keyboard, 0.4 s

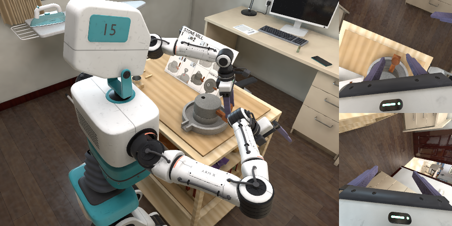R 437 775 706, 70 70 13, 69 -71 12, 128. L 302 763 925, 24 97 -8, -32 1 -95, 77. Base. Camera 1780, 2 65 76, 100 -4 0

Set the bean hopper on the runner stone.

L> r7 z8
